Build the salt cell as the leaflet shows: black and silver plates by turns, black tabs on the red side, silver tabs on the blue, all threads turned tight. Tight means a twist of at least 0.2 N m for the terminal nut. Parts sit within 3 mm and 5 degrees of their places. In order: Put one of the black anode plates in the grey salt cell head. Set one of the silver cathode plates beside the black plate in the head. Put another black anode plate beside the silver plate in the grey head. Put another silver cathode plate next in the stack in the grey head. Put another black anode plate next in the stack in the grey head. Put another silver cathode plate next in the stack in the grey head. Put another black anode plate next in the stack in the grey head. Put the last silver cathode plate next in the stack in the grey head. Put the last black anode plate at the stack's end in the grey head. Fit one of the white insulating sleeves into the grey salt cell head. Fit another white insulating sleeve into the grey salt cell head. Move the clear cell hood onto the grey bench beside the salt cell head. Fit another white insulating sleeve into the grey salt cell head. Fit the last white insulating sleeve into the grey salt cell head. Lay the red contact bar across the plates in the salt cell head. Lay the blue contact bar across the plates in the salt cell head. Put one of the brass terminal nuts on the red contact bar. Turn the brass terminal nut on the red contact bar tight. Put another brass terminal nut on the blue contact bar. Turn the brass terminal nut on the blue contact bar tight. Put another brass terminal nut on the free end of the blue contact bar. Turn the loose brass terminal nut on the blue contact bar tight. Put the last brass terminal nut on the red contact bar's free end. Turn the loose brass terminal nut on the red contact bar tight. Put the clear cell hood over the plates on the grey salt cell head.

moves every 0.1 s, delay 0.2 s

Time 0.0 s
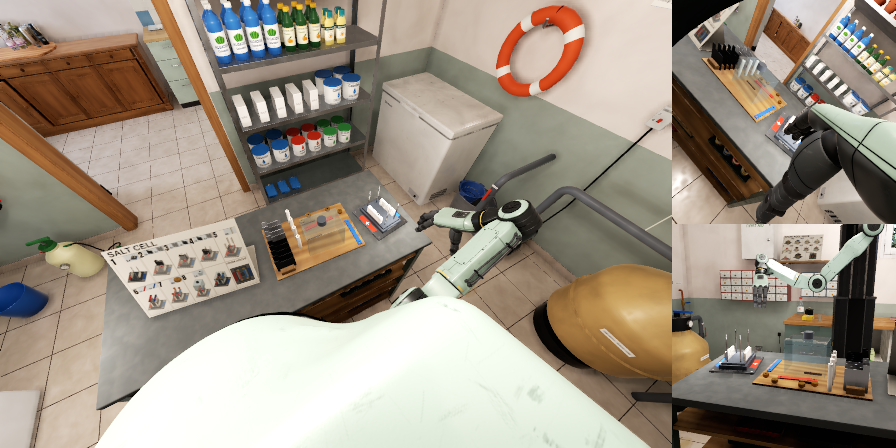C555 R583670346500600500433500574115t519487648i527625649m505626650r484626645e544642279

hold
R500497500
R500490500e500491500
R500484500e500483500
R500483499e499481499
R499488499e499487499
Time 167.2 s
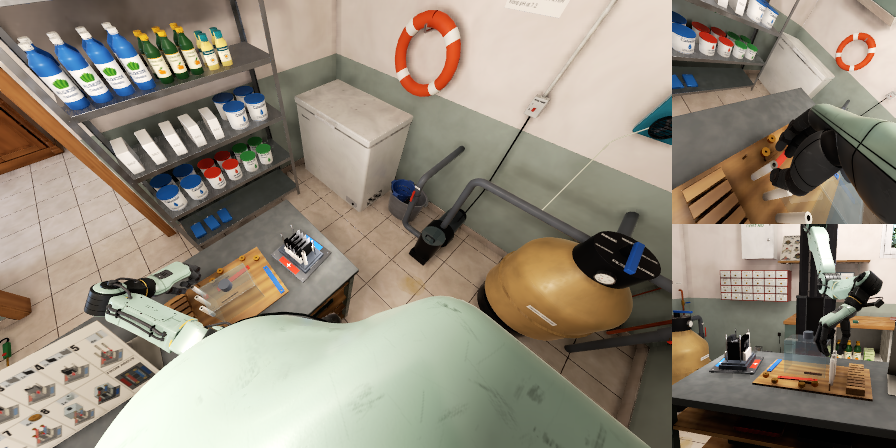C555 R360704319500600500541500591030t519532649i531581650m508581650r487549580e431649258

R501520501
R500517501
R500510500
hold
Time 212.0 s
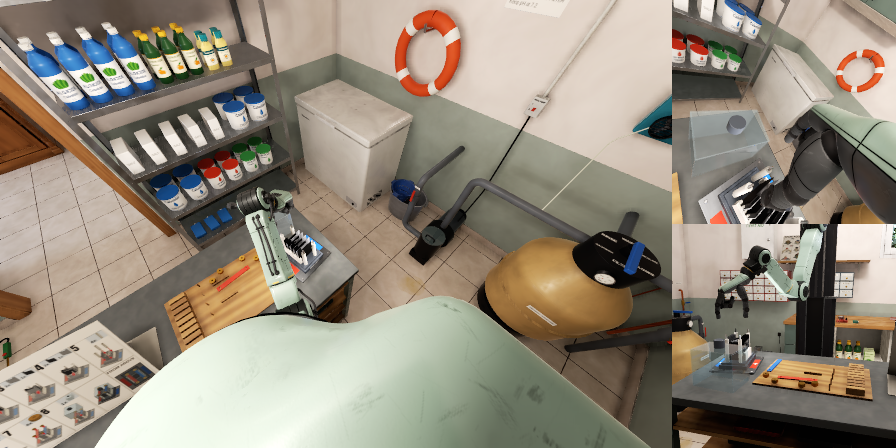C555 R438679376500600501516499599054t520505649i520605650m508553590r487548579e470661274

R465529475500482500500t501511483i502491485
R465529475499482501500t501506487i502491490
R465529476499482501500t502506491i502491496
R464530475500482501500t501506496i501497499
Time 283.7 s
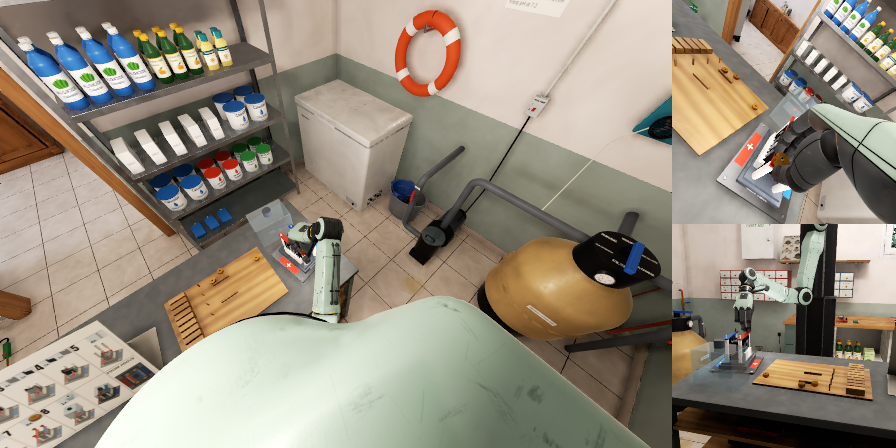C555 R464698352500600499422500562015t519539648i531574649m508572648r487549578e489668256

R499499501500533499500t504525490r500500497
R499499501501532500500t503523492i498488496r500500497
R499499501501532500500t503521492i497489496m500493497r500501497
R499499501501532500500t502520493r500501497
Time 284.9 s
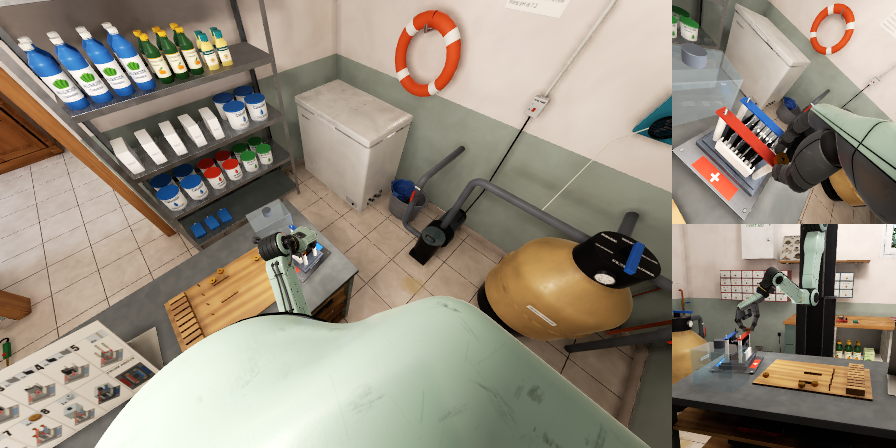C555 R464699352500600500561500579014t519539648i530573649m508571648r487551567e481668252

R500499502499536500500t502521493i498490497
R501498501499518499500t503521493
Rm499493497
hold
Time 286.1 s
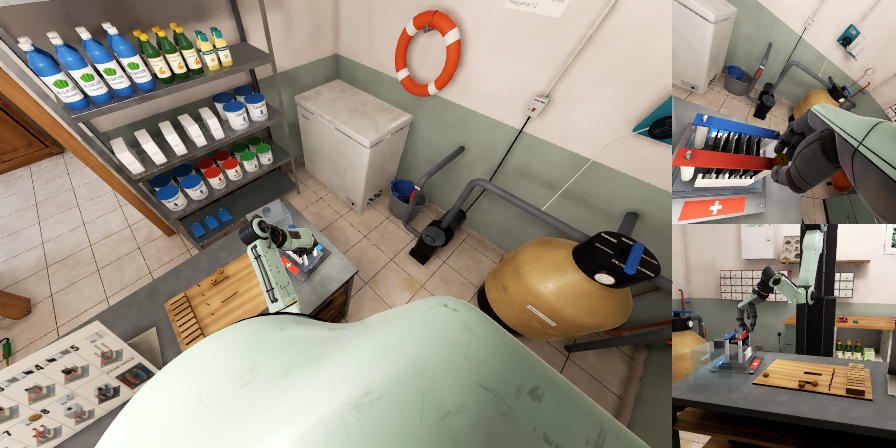C555 R464698352500600500589500546018t519536648i531574649m508573648r487551567e477666259

R501500499500462500500t499499500i500503500
R501500500500463501500t499499500m500502500
R500500500501465501500m500499500
R500500500501467500500i500501500m500501500r500498505
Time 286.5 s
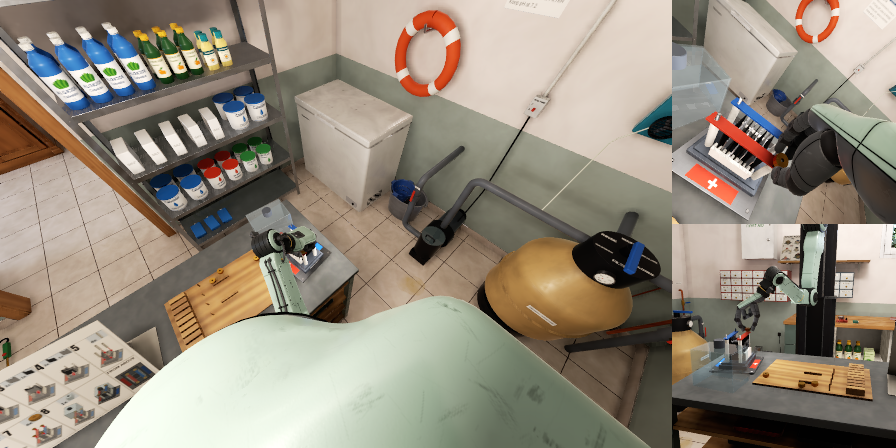C555 R464698352501600499548500587023t519535648i531577650m508577648r487551567e484669248

R500500500501468500500t501499500i500502500m500502501r500498506
R500500500500468501500r500499508
R500500500500469501500t501499501r500499506
R501501500500469501500r500499505
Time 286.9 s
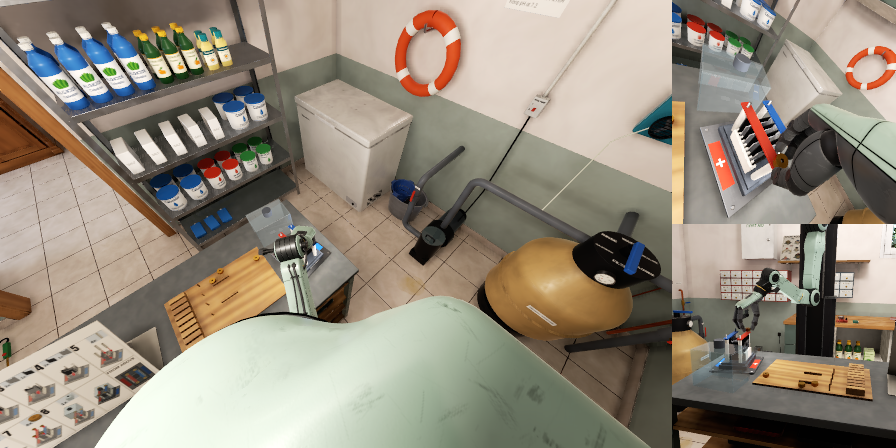C555 R464698352501600500499500600025t519534648i531578650m508578649r487549572e487669243

R501501500500469501500r500499504
R500500500500468501500
R500500500499466500500
R500500500499465500500r500500501
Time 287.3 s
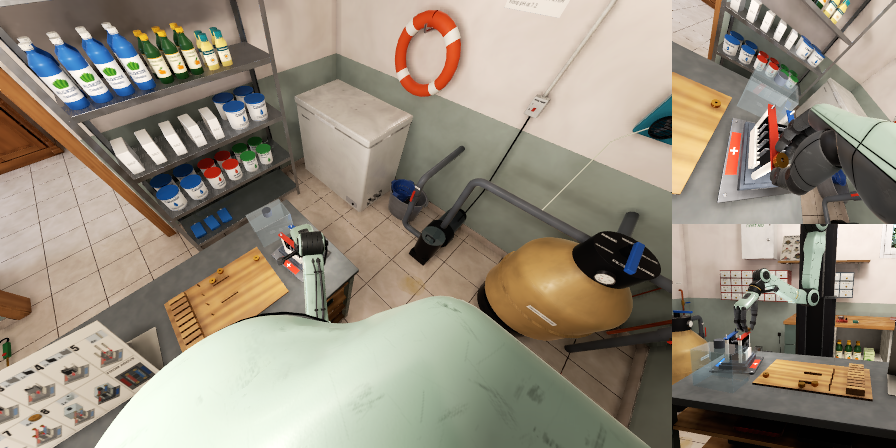C555 R464698352500600500453500588027t520533649i531579650m508578649r487548578e488669247

R500500501499463500500m500501501
R500500500499460500500
R500500500499458500500t500503500i499499500m500499500
R501500500499456500500t500506500i499496501m500495500
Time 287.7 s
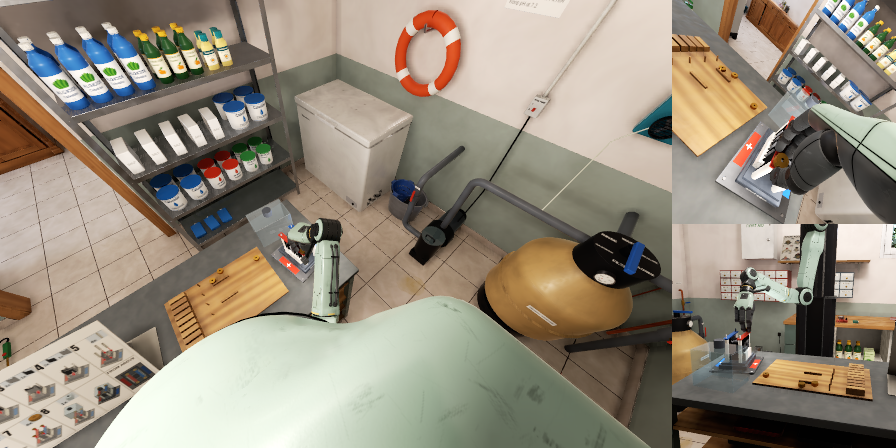C555 R464698352501600501417500556027t520533649i531579650m508579649r487548580e489667257

R500499500498455500500
R499499500498471500500t500505500i500495500m500495500
R499499500499493500500t500502499i500498499m500499499
R500500499499517500500t500510497i500495498m500497498r500500498
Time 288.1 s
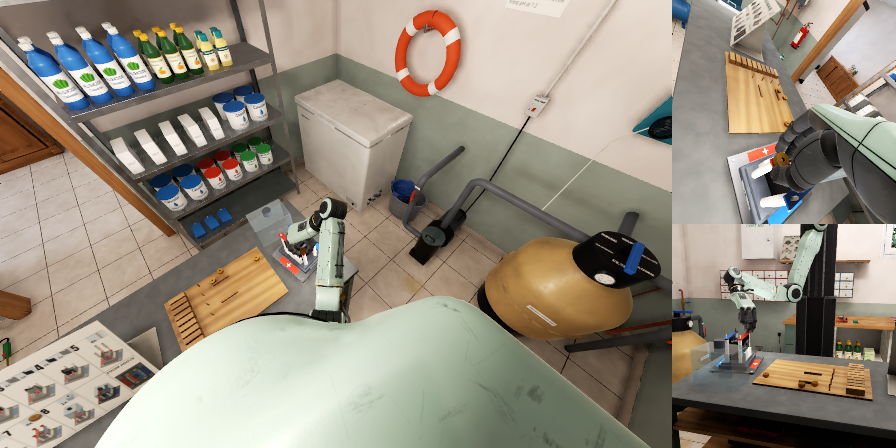C555 R464698352500600501401500487020t520537649i530576651m508575650r487548580e490661278

R500500499499537500500t501518494i499492497m500494497r500500496
R499499498500544500500t503523492i499490497m500491496
R499499499501544500500t505525491i498489496m499490496r500500496
R498499499501542500500t506525491i498489496m499490496r500500497
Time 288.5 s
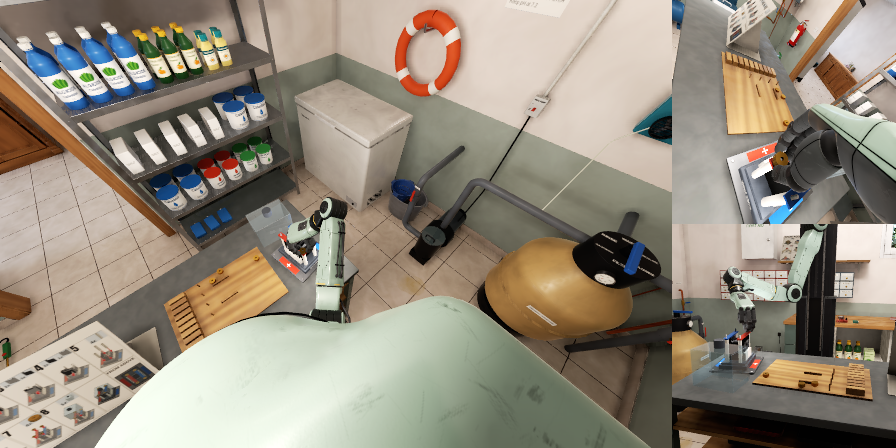C555 R464698352501600500402501521016t518539648i531574649m508573649r487548577e490665266

R498499499500539500500r500500497
R498499500501537500500t506524492m500493497r500501497
R498499500501535500500t506523492i498489497r500501497
R498499500501533500500
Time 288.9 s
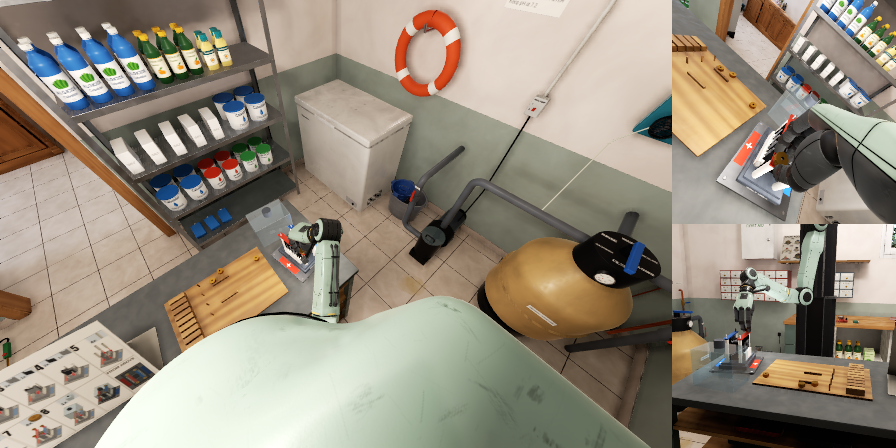C555 R464699352500600499433501574013t517539648i531573649m507571648r487548573e488668250

R498499501501532500500t506522493i498490497m500494498r500501497
R498499501501532500500t506521493m500495498
R498499501501532500500t506519494i498491497m500496498r500501498
R498499501500532499500t506518494i498492497r500501498
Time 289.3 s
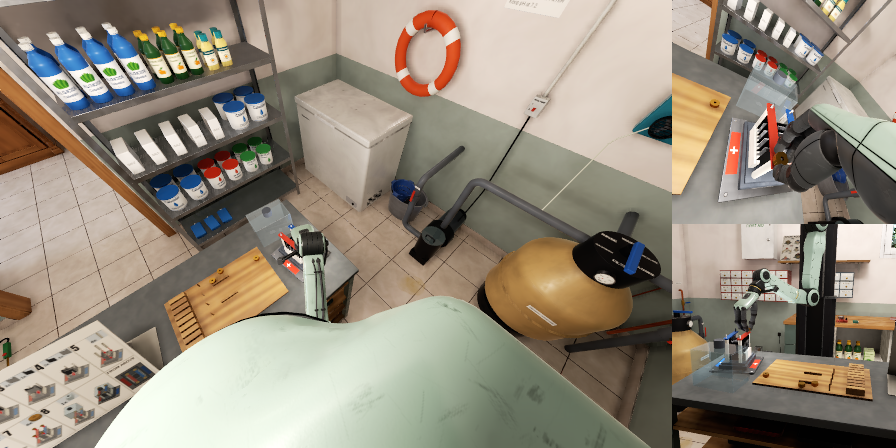C555 R464699352500600499471501596014t518539648i531573650m507571648r487549570e487669244

R498499502500533499500t506518495r500502499
R498499502500533500500t506517495
R499499502501534500500t506518495
R499499502500536499500t506519494
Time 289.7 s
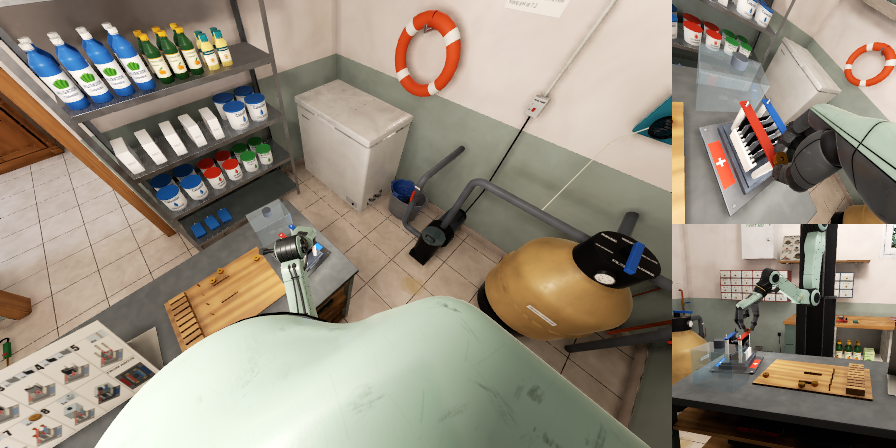C555 R464699352500600499526501596014t518539648i531573649m507571648r487551567e485669245

R499499502500539499500
R499499503500542499500
R500499503500544500500
R500498503500533499500
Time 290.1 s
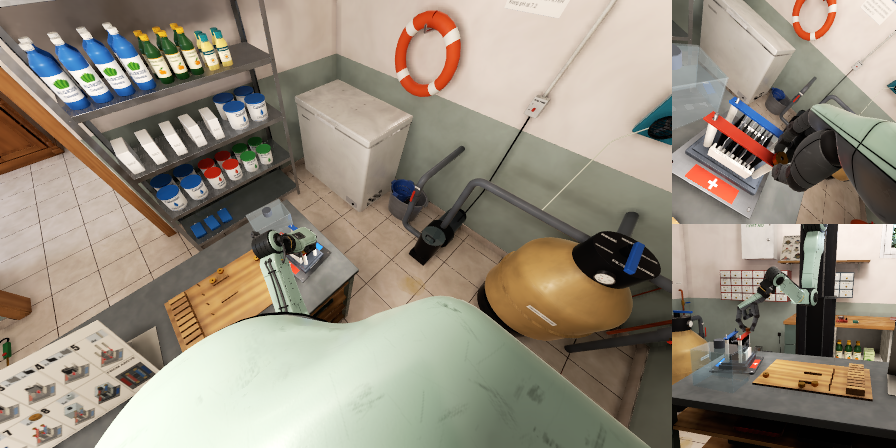C555 R464699352500600500574500567014t519539648i531574649m507571648r487552568e479667256

R500498503499515499500t506520493i498490497
hold
hold
R501499502501499500500t504514496i499493498m500497499
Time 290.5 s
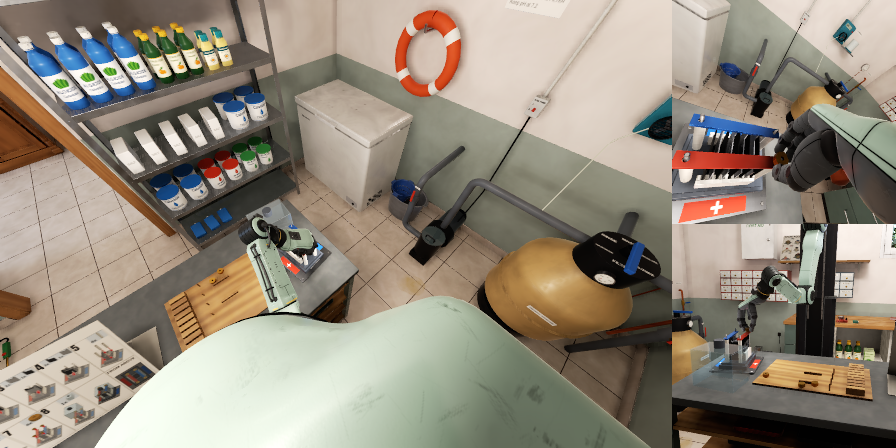C555 R464699351500600500594500535014t519539648i531574649m507571648r487552568e475665264

R501499502501497500500t501504499i500498499m500499500
R501498503500495500500t500499500i500501500m500501500
R501499503500493500500
R500499502500479500500i500501500m500502500
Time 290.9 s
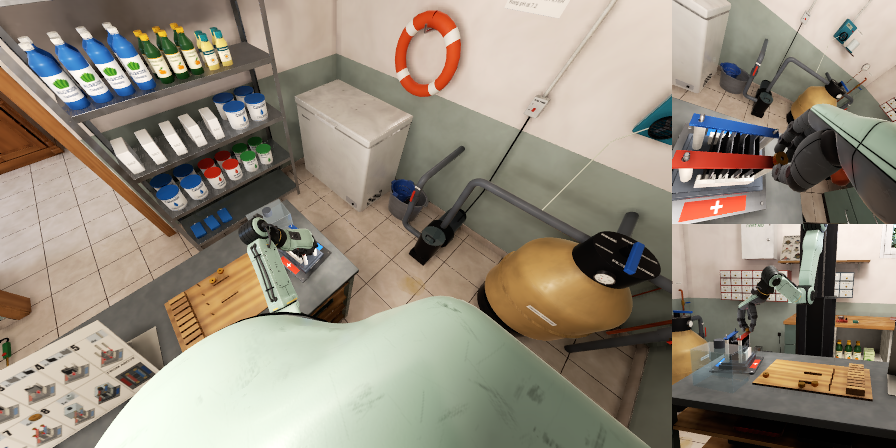C555 R464699352500600500593500538016t519538649i531574650m507571648r487552568e475665263

R500500501500464500500t501501500i500502500
R501499500501460500500t501499500i500504500m500503500
R501499499501462500500t500498499i500503500m500503500
R501500499501464500500i500501500m500502500
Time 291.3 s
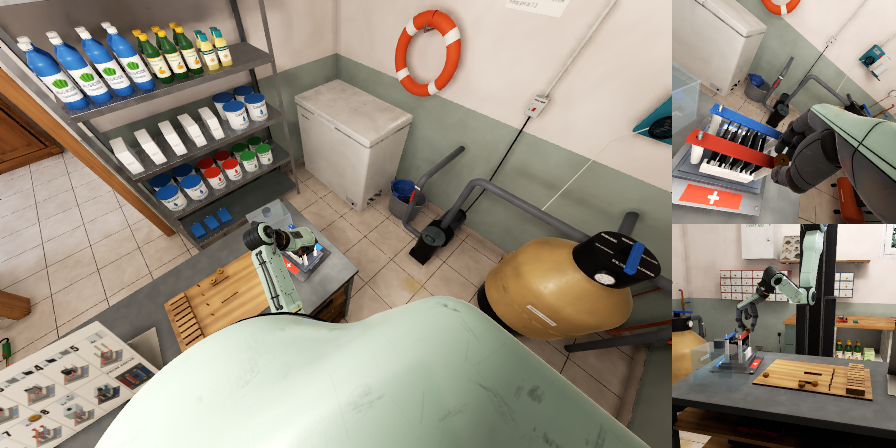C555 R464698352500600499571501570020t519535649i531576649m507573648r487552568e481668252

R500501500501466500500r500500501
R500500500501467501500t500499500i500501500m500502500r500498505
R500500500500468501500m501502501r500499506
R500500500500469500500m501502501r500499506
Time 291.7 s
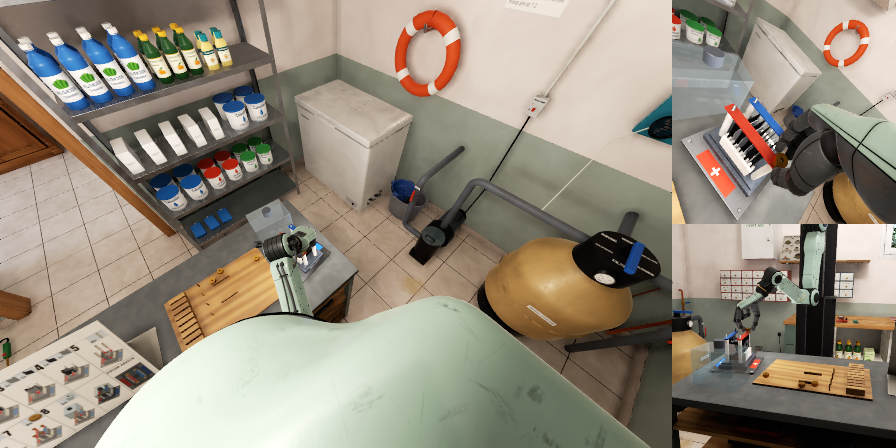C555 R464698352501600500530500595024t519534648i531578649m507576648r487552568e485669245

R500500500500469500500m501502501r500499506
R501500500500469501500r500498505
R501500500500469501500r500498504
R500500500500468501500
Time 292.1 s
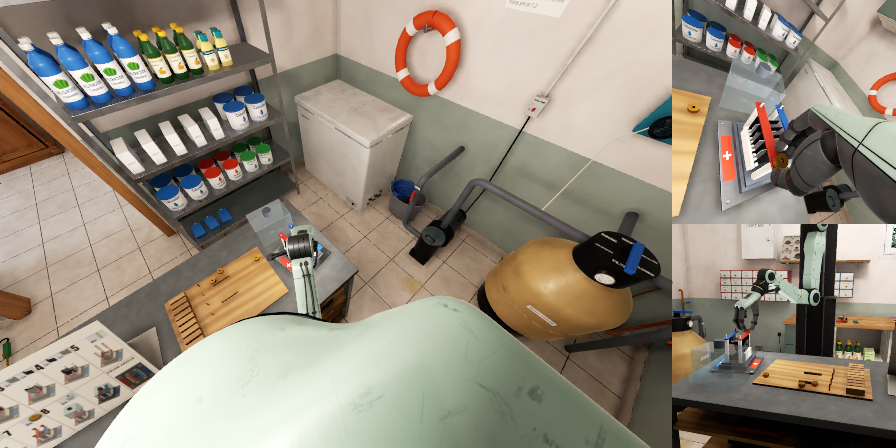C555 R464698352501600500475501597026t519533648i531579649m508578649r487550576e487669244

R500500500500466500500
R500500500499466500500r500500501
R500501500499464500500
R500501501499460500500
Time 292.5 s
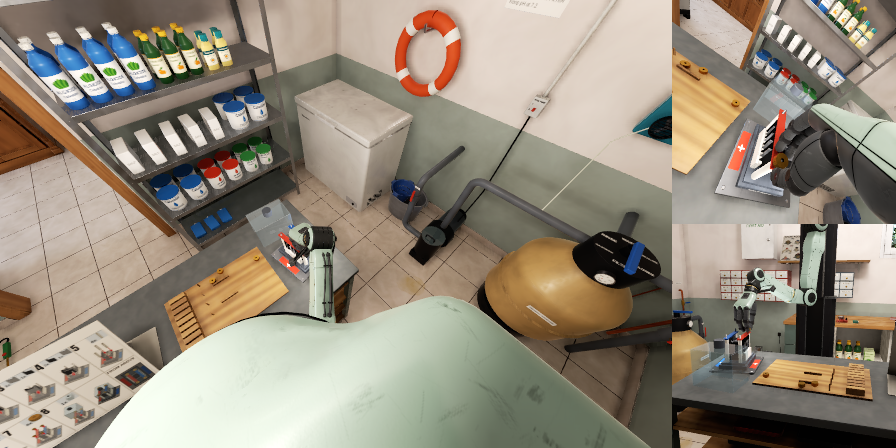C555 R464698352501600501431500573027t519533648i531579649m508579650r487548579e489668253

R501500500499457500500i500499500m500498500
R501499500498455500500t500503500i500496500m500496500
R500500500498455500500m500495500
R499499500499471500500t500503500i500496500m500495500
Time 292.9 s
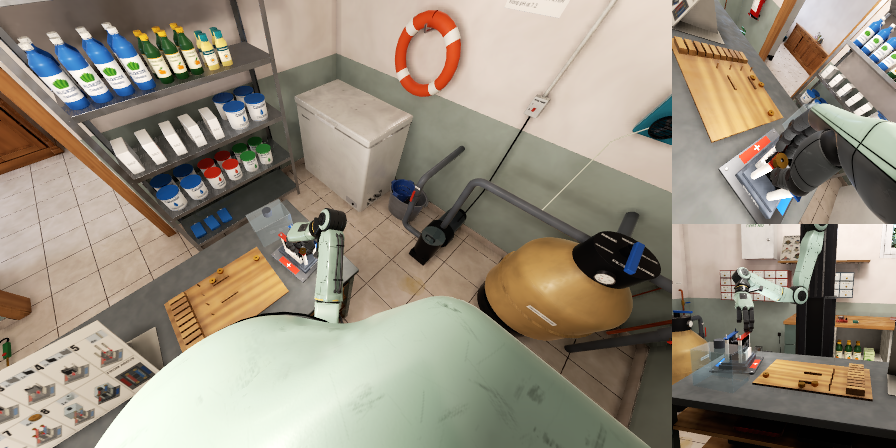C555 R464698352501600501404500527027t519533648i531579649m508579650r487548580e490665266

R499499500499493500500t500503500i500496500m500496500
R500500499499518500500i500501500
R501500499499537500500i499500500
R500500498500544500500t502513496i498494498m499495497r500500497
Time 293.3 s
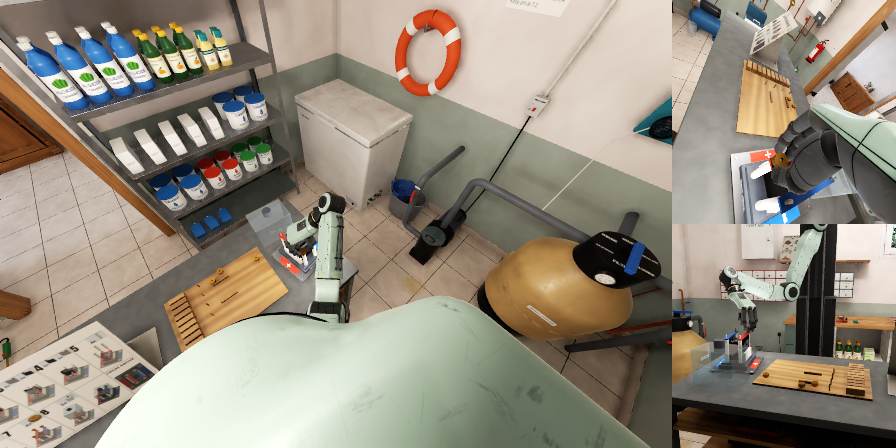C555 R464698352500600501401500489018t519536648i531574650m508572650r487548580e491662275

R500500499500545500500t503524492i498488496m499489495r500500496
R499500499500542500500t504528489i498486495m499486493
R499500499500539500500t504526490r500500496
R499500499501537500500t505527490i498486496m499487494
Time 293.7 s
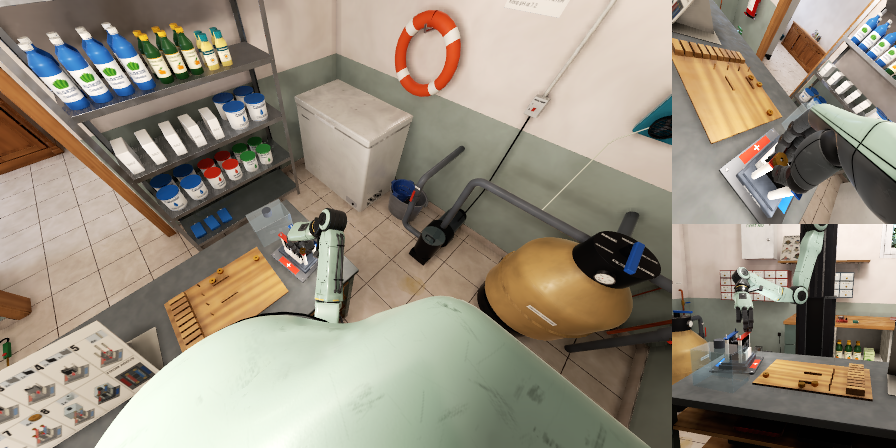C555 R464698352500600499415500552015t519539648i530574649m508571649r487548577e489667257

R498499499501535499500r500500497
R498499500501533499500t505526491i498487496m499488495r500501497
R498500500501532500500t504524492i498488496r500501497
R499500500500531500500t504522492i498490496m500491496r500501497
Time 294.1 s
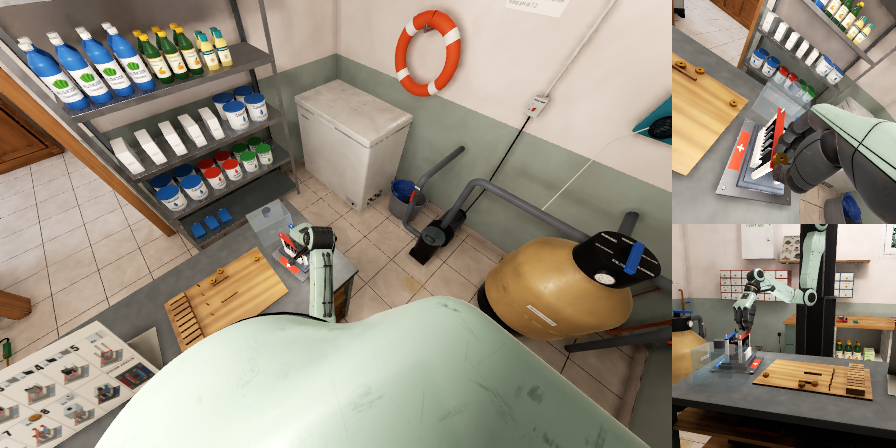C555 R464698352500600500455501589014t518539648i531573650m507570649r487548573e487669246

R498500500500532500500t504519494i499491497m501493497r500501497
R498500500500532499500t504518494m501494497
R498500500500532499500t504517495i499492497r500501498
R498500501500533499500m500493497r500502499
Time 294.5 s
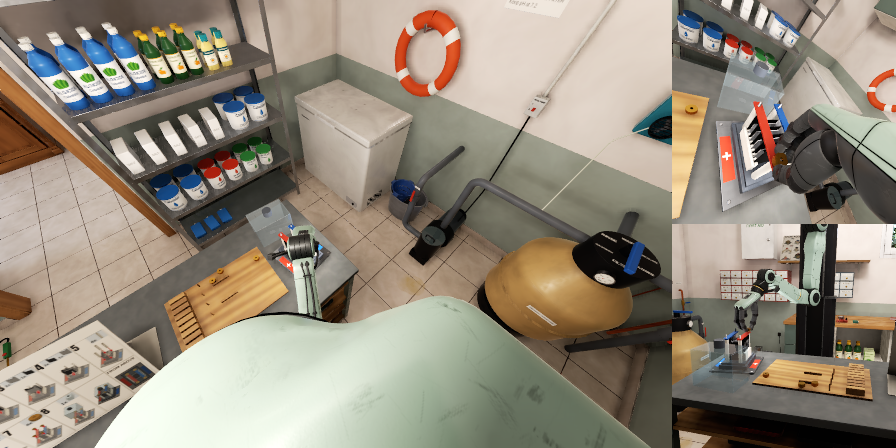C555 R464698352500600500502500600014t518539648i531573649m508570649r487550569e487669243

R498500501500534500500t503516495
R498500501500536500500t503517495
R498500502500539499500t504519494i498491497m499492497
R498500502500542499500t504520493i498490497
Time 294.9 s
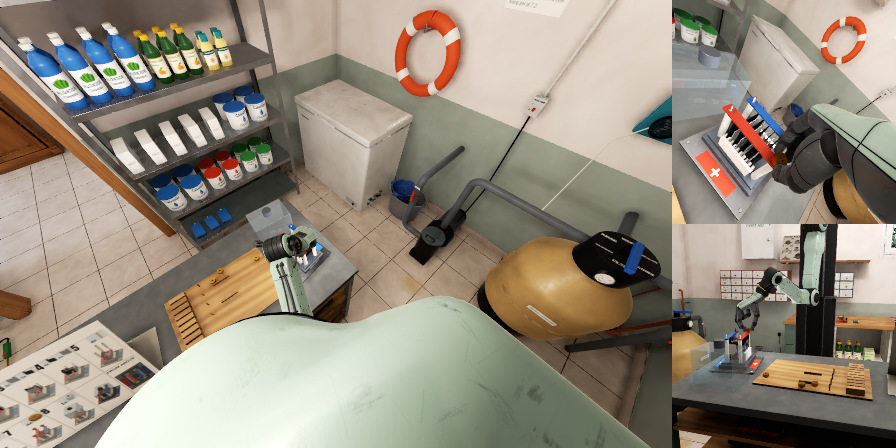C555 R464698352500600500544500590014t519538648i531573649m508570649r487552568e484669247

R499499502500544499500t504521493
R499499502499533499500
R499499502499515499500
hold
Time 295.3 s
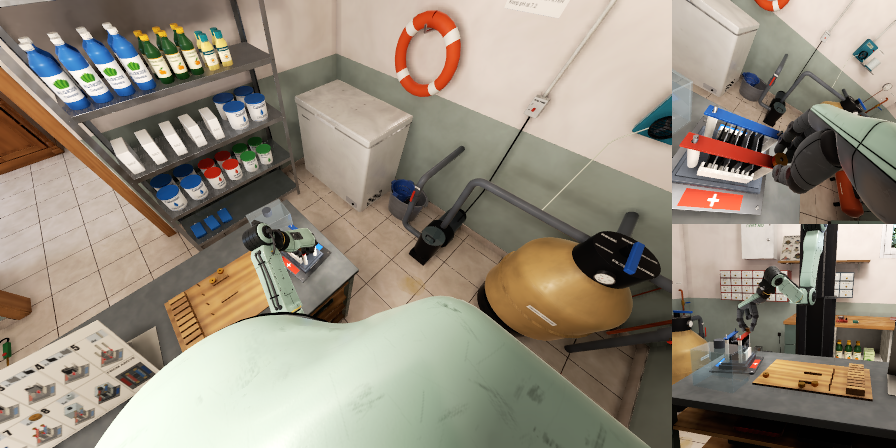C555 R464698352500600501591500541014t518538648i531573649m507570649r487552568e475665263

hold
R500499502500498500500t504514496i499493498m500494498
R500499502500496500500t501504499i500498499m500498499
R500499502500496500500t499500500i500501500m500501500
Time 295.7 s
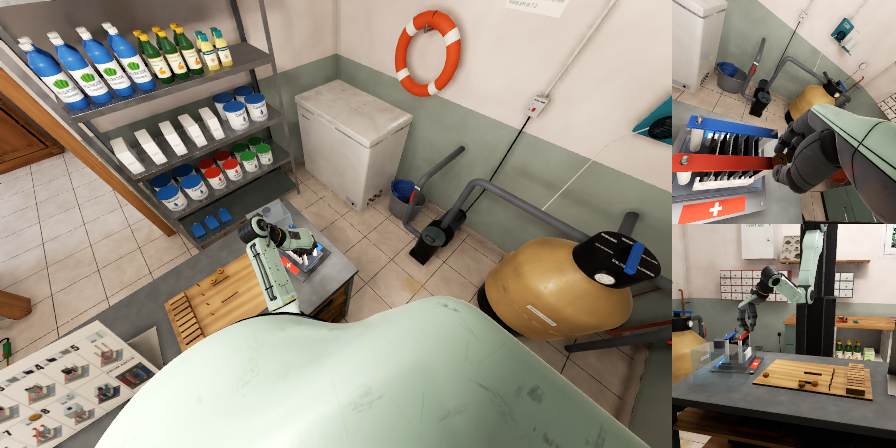C555 R464698352500600500594500534014t518539648i531573649m507570649r487552568e474665264

R500500502501493500500t499500500
R500500502501479500500t499500500i500501500m500501500
R500500500500464500500t500500499i500501500m500501500
R500499499500460500500t501498499i500504500m500503500
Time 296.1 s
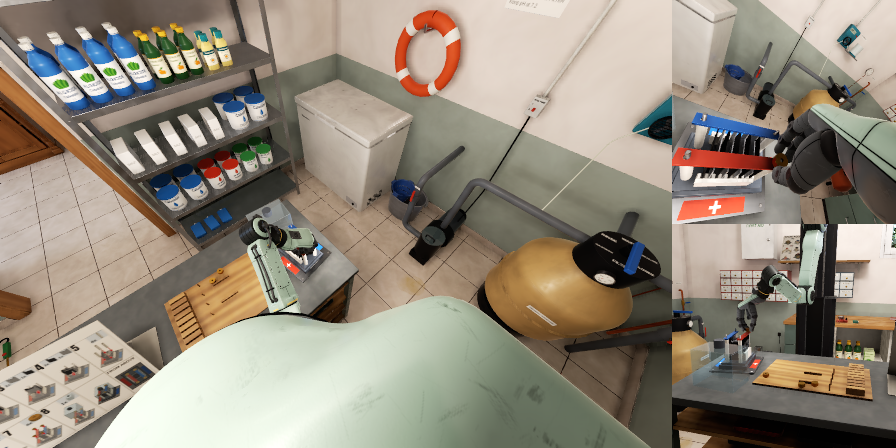C555 R464698352500600500589500546018t517536648i531574649m507572649r487552568e477666259

R500499499500462500500t501498499i500503500m500504499
R500500500501464501500t501498500
R500501501501465501500m500502500r500499502
R500500500500467500500t501500501i500501500m500503501r500498506
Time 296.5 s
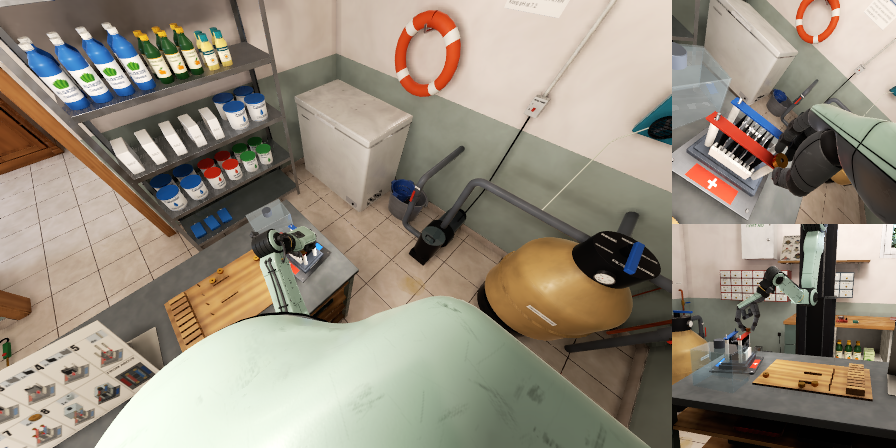C555 R464698352501600499554500584022t518534647i531577649m507575649r487552568e483668250

R501500499500468500500t501500501m501503501
R501500500501469501500r500499507
R500500500501469501500i500501500r500499506
R500500500500469501500r500498505
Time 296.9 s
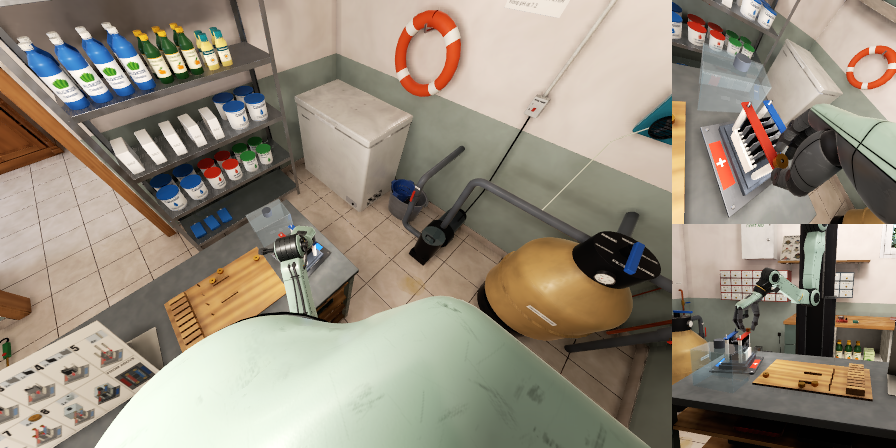C555 R464698352501600499499501600026t519533648i531578649m508578649r487550573e487669243

R500500500500469500500r500499503
R500500500500468500500
R501500500499466500500r500500501
R501500500499466500500
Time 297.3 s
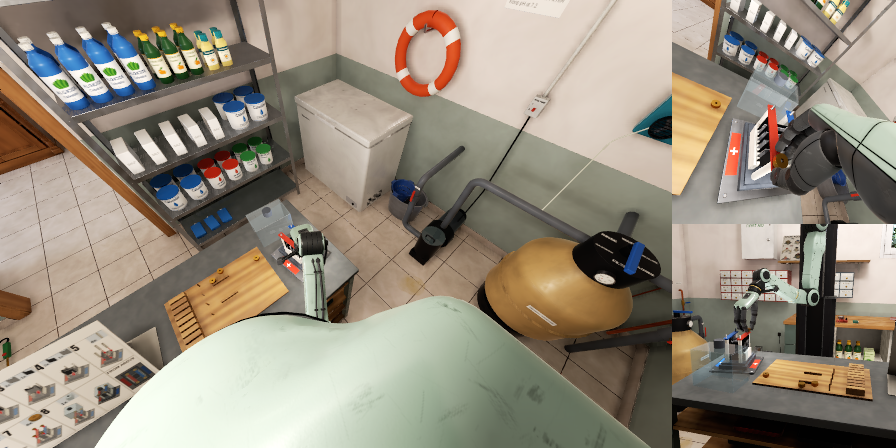C555 R464698352501600501453500588027t519533649i531579649m508579650r487548579e488669247

R500500501499464501500
R500501500499460500500
R500500500499457500500t500502500m500498500
R500500500498455500500t500505500i500497500m500496500
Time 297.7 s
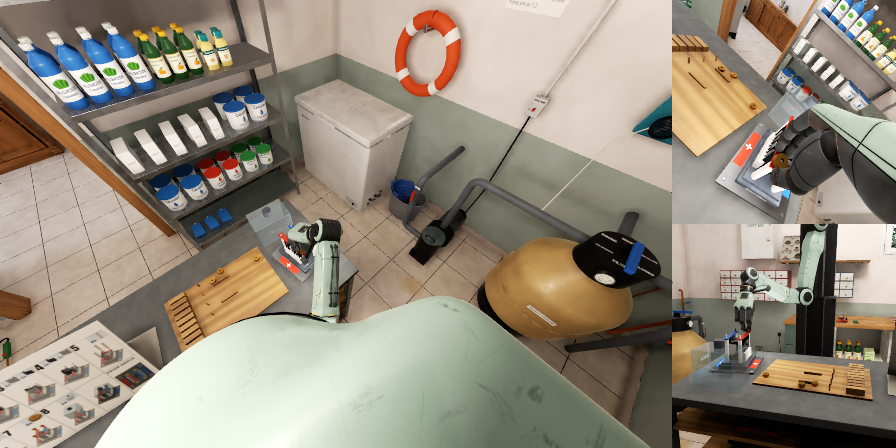C555 R464698352500600501413500550027t519533649i531579649m508579650r487548580e490666261

R500500501498455500500m500496500
R500499500499471500500t500504500i500497500m500495500
R500499500499493500500t500499500i500496500m500496500
R500500499499517499500
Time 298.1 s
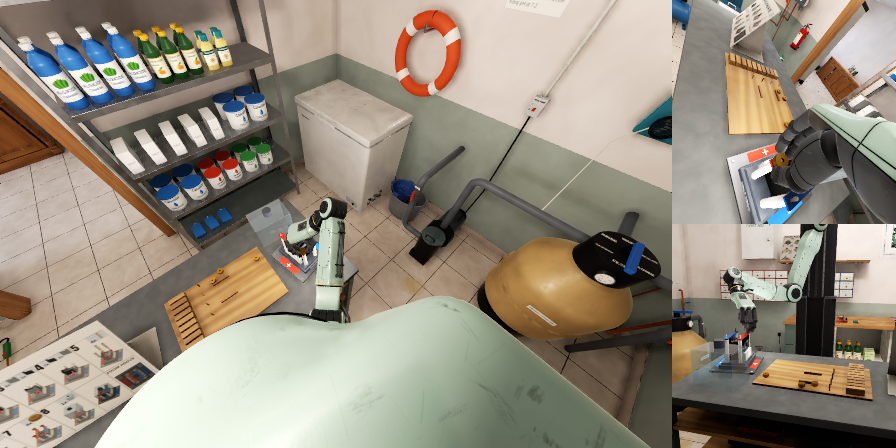C555 R464698352500600501401500487020t519536649i531576649m508575650r487548580e490661278

R500500498499537499500i500496501m500501500
R500500498500545500500t501511497i499498499m500497498r500500499
R500500499501545500500t502522494i498493497m499491496r500500496
R500500500501542500500t503529490i498490495m499487494
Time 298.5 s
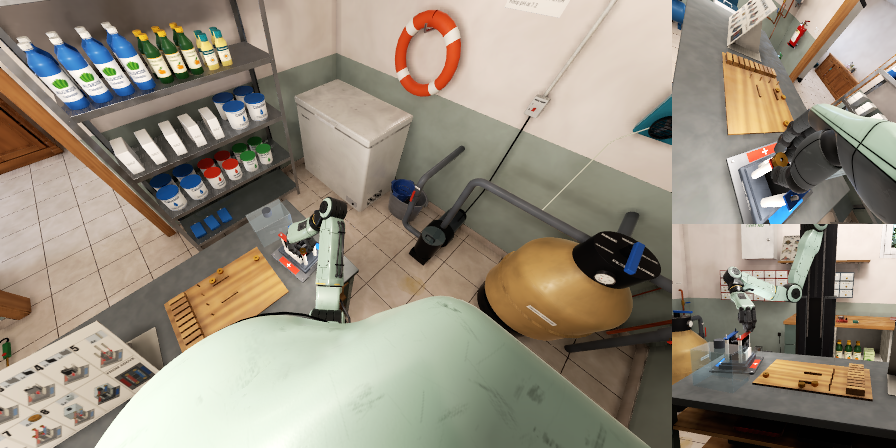C555 R464698352501600499402501521019t519536649i531573650m508574650r487548580e490665266

R499500501500539500500t503525491i498489496m499488495r500500496
R499499501501537500500r500500497
R499499501501535500500t502523492r500500497
R499499501501533500500t501522492i498490497m500490496r500500497
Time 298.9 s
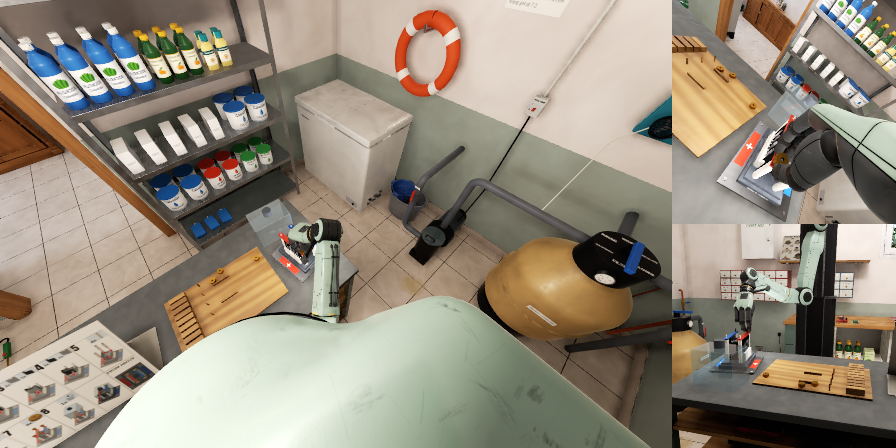C555 R464698352500600499433501574013t520540648i531573649m507571649r487548575e488669250

R499499501501532499500t501521493i498491497r500501497
R499499501501532499500m500491496r500501497
R500499502501532500500t501520493i498492497r500501497
R500499502501532500500t500519494r500501497
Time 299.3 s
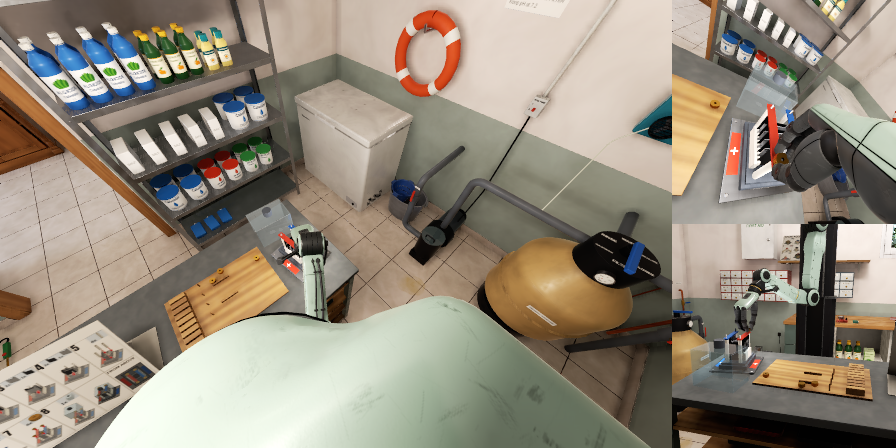C555 R464698352500600499477501597014t520540648i531573649m507572649r487549571e487669243

R500499502500532499500t500518494m500492497
R500499502500533499500i499493498r500502499
R500499501500534499500
R500499501500536500500
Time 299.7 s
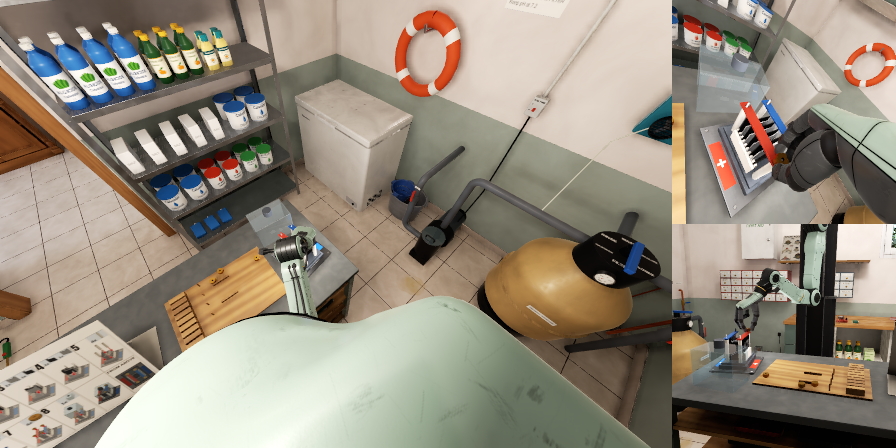C555 R464698352500600500526501597014t520539648i530573649m507572649r487550568e486669245

R501500502500539500500r499500499
R501500501500542499500t500517495
R501499501500544499500i499494498
R501499501499533499500
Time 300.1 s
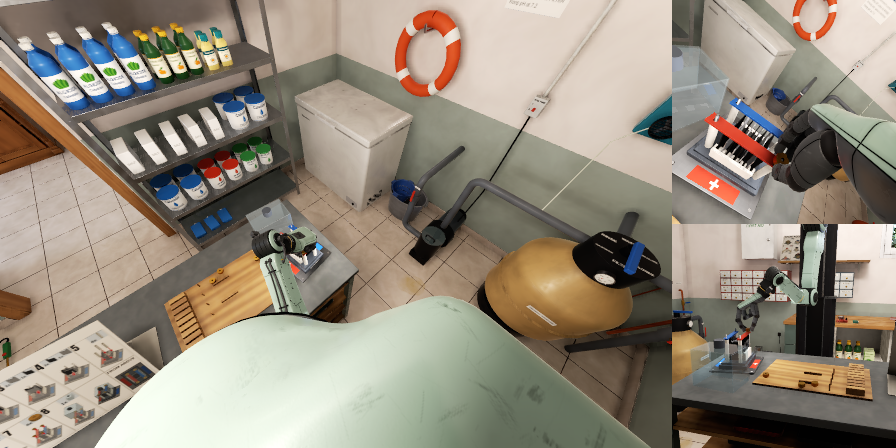C555 R464698352499600500568501573014t520539648i531573649m508572649r487552568e481668253

R501499501499515499500
hold
hold
Rt500516495i499495499m500493497
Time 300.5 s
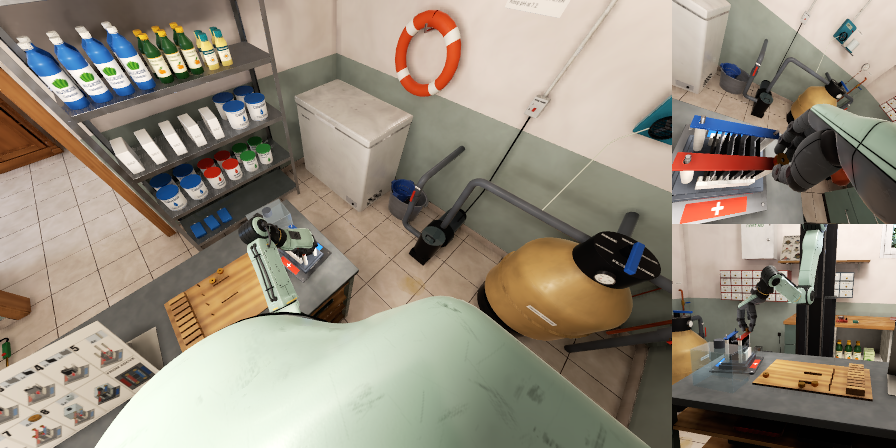C555 R464698352500600500594500535014t519539648i531573649m508572649r486551567e475665263

R501499500500499500500t500508498i499498500m500497499
R501499500500497500500t500499500i500500499m500499500
R501499500500496499500i500500499m500501500
R501500500500493500500i500501500
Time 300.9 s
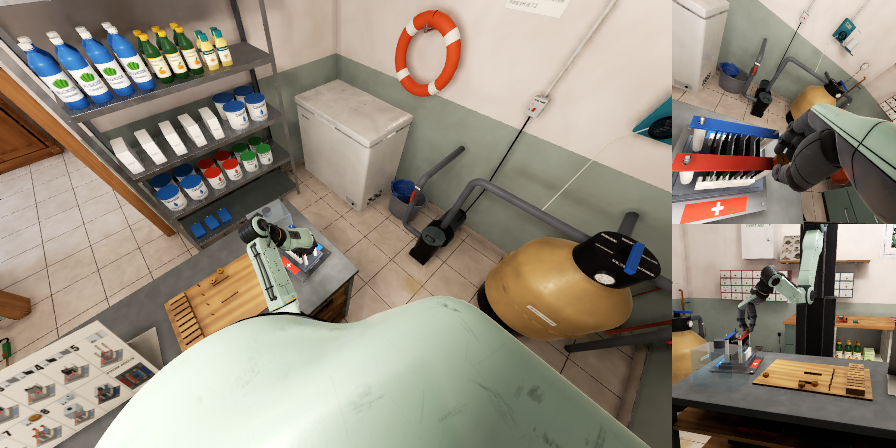C555 R464698352500600500593500536015t519538648i531573650m508572650r486551567e475665263

R500500500500479500500t500500499m500502500
R500500500500464500500t500499500i500502501m500502500
R501500499500460500500t500497500i500503500m500504500
R501499499501462500500t499497500
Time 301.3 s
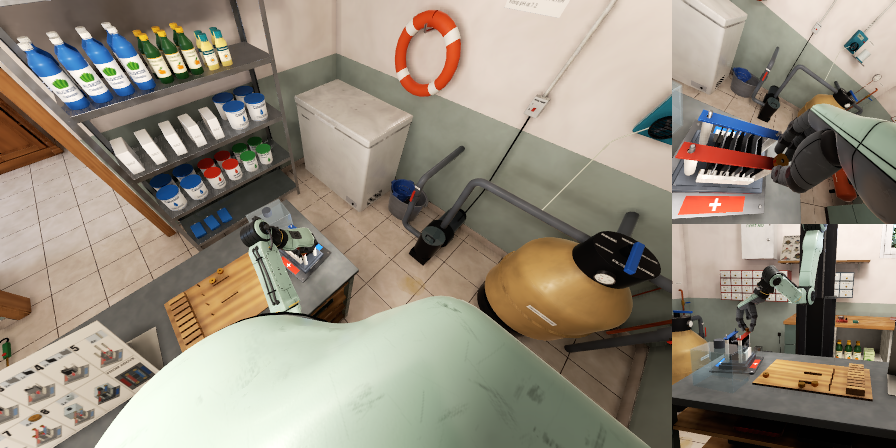C555 R464698352500600499582500558019t519536648i531574649m508574650r486551567e479667256

R500500500501464500500t499497500i500501500
R500500500501465501500t500499500i500501500m500502500r500498505
R500500500500467501500i500501500r500499506
R500500500500468500500i500502500r500500508
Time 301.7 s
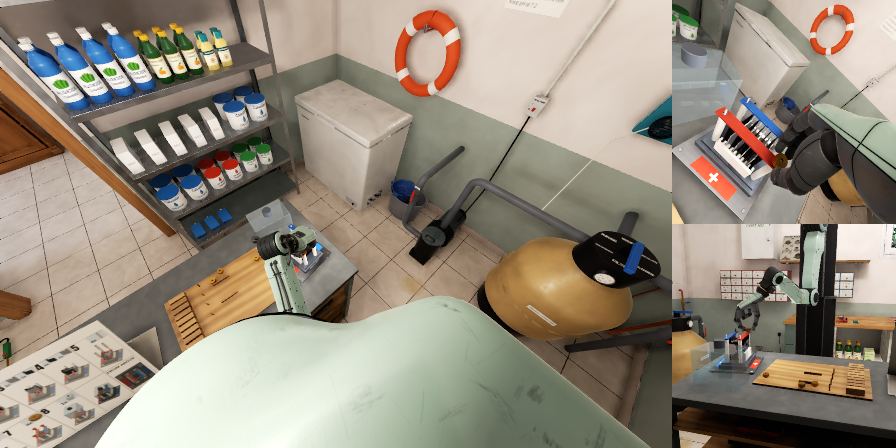C555 R464698352501600499536500593025t519533649i531577650m508577650r486551567e485669245

R500500500501468501500r501499507
R501500500501469501500m501501500r501499506
R501500500500469501500r501498504
R500500500500469501500
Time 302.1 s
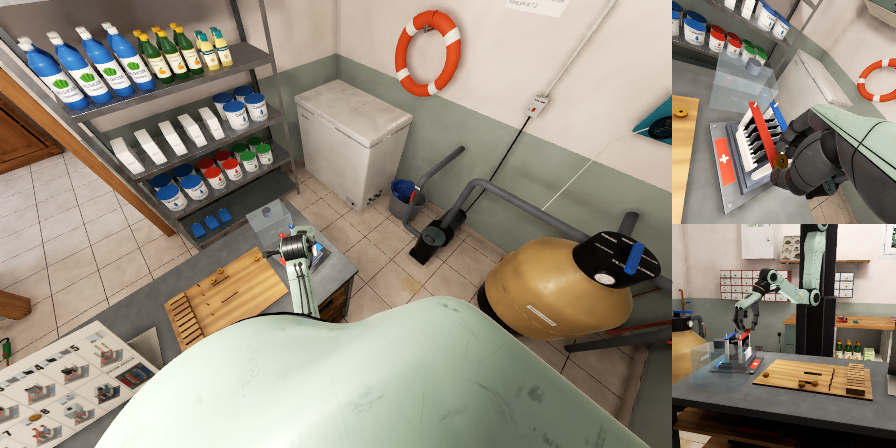C555 R464698352501600500487500599027t519533649i531579650m508579650r486549577e487669243

R500500501500468500500
R500501500499467500500
R500500500499466500500
R500500500499463500500
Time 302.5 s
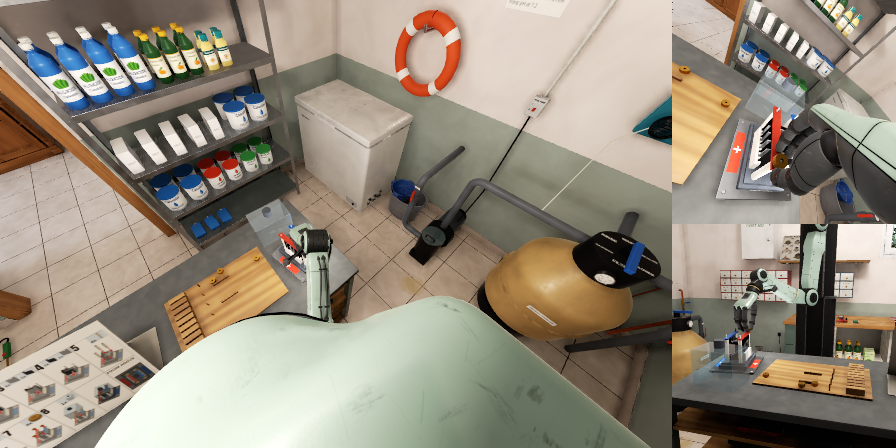C555 R464698352501600501442500581027t519533649i531579650m509579650r487548579e488668250

R500500500499460500500
R501500500499457500500t501502500i500499500m500498500
R501500501499455500500t501505500i500496500m500495500
R500499501498455500500
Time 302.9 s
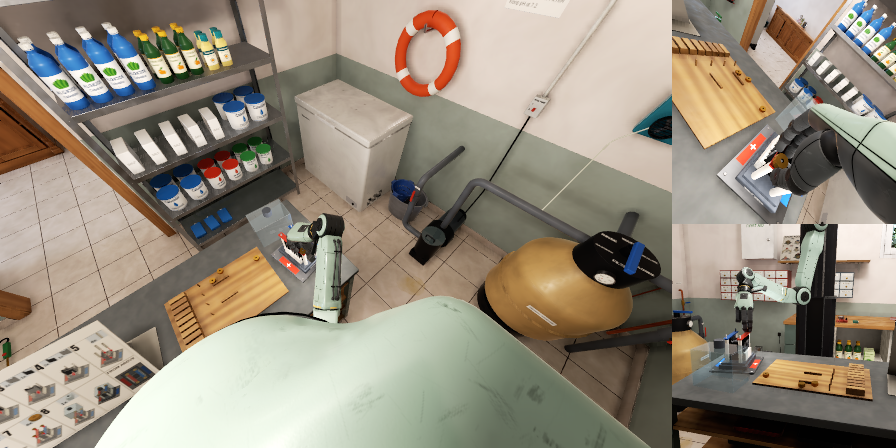C555 R464698352501600501406500535027t519533649i531579650m509579650r487548579e490665266

R499499500498471500500t500504500i500496500m500495500
R499499499498493500500t500499500i500496500m500496500
R500500498499517500500t501509497i499497499m499496498r500500499
R500500499500537500500t502522493i498492497m499492496r500500497
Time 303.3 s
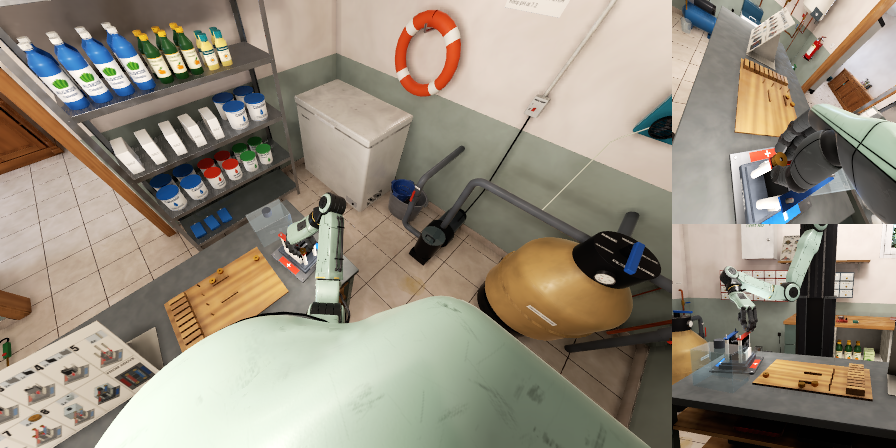C555 R464698352500600501401500484019t520536649i531575650m509574650r487548579e490661277

R500500499500545500500t504531489i498488496m499488494r500500496
R499499499500545500500i498488496
R499499499500542500500t505529489i498486496m499487495r500500497
R498499499501539500500t505527490m500489496r500500497
